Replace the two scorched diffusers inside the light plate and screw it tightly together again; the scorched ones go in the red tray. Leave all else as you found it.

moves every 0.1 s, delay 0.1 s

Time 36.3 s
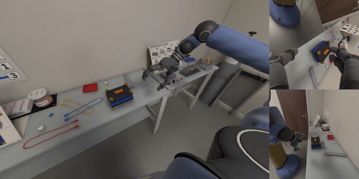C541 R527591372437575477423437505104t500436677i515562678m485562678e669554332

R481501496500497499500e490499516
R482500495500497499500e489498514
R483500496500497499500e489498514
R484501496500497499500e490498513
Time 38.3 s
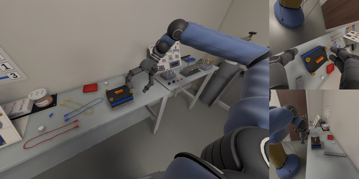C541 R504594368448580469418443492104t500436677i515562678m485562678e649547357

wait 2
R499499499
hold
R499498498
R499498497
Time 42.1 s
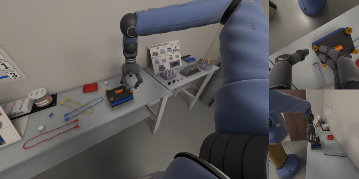C541 R495605381500600500400500505031t500472676i515526678m485526678e601501377

R498513499e496492498
R498515499e495490497
R499515498e496491497
R500514498t500504499i500497499m500497499e498499500
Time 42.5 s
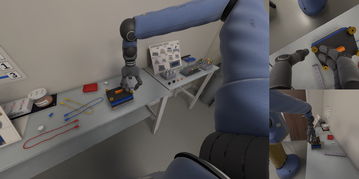C541 R495610381500600499400500505031t500472676i515526678m485526678e599498376

R500511499t500503500i500497500m500497500e501505502
R500506499500499500500t500504500i500496500m500496500
R499501499501498500500t500504501i500496501m500496501
R499499498501498500500t500504500i500496500m500496500
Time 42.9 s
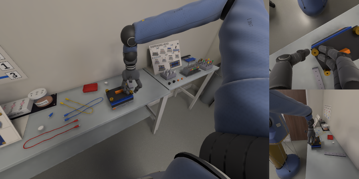C541 R495616381500600499400500504026t500475676i515524678m485523678e597497377

R499498498500498500500t500505500i500495500m500495500
R499498499500498500500t500505500i500495500m500495500
R499498499500498500500t500501500i500495500m500495500
R499499499500498500500i500495500m500501500
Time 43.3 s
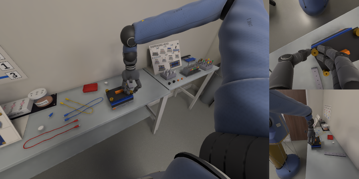C541 R495616381500600500400500501017t500479677i515518678m485519678e597497377

R499499499500494500500t500499499i500495500
R500499499500479500500t500503499i500499500m500498499
R500498499500463500500t500509497i500496498m500492498e502498498
R499498500500456500500t500515495i500492496m500488496
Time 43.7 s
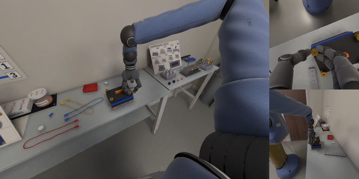C541 R495616381500600500401500485017t500478677i515516679m485519678e597497377

R499498500500454500500t500518493i500487494m500486495e500496498
R499499500500454500500i500489495
R498498500500454500500e500496499
R498498499500454500500
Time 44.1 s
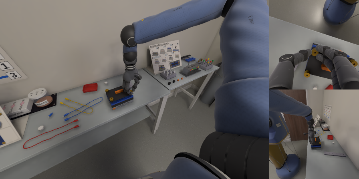C541 R495616381500600500434500425012t500481676i515514677m485517678e596495376

R497498499500454500500i500490496e499497499
R497498499500455500500
R497498498500455500500e499495498
R497498498500454500500
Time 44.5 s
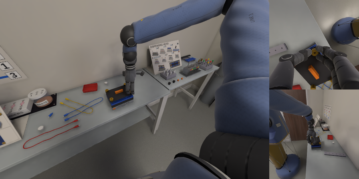C541 R494616382500600500498500400012t500481676i515514677m485517678e595493375

R497498498500453500500e499496498
R497498497500452500500
R497498497500452500500e499495498
R497498497500452501500
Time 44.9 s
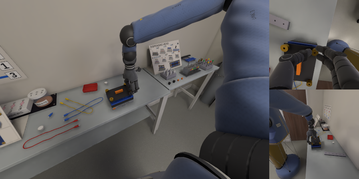C541 R494615382501600500565500424012t500481676i515514677m485517678e594489374

R497498496500452500500e500497499
R498498496500452500500e498494498
R498498496500452500500e499494497
R499498496500452500500e500496497
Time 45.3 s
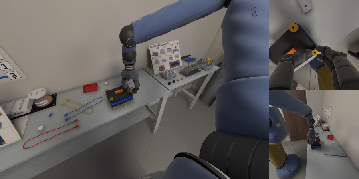C541 R493616381500600500599500488011t500482676i515514677m485517678e592487373

R499498496499453500500e500497498
R500498496499454500500e500497498
R500498496500454500500e501496498
R500498496500454500500t500514494m500485494e500496498
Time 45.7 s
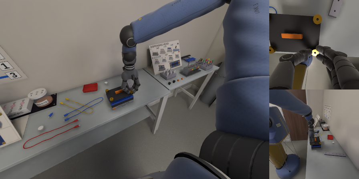C541 R493615381500600500582500557011t500482676i515515677m485518678e592484371

R501498497500454500500e500496497
R501498497500454500500
R501498497500458500500t500511496i500491497m500489496
R500498498500475500500t500504499i500497499m500496499
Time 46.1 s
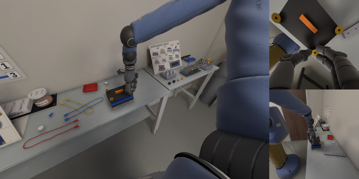C541 R494615380500600500525500597011t500482676i515515677m485518678e591481370

Rt500499500i500501500m500501500e504508504
R500497498500501500500t500498500i500502500m500502500e506512505
R500496498500506500500t500497500i500503500m500503500e507511504
R499497499500522500500t500496500i500504500m500504500e505510504
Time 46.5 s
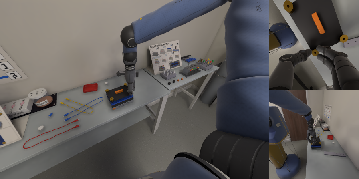C541 R494615380500600500504500600015t500480677i515517678m485520679e592483371

R498498499500539500500
R498499499500546500500i500503499
R499499499500546500500i500503500e502507503
R499499500500546500500t500499500m500500499
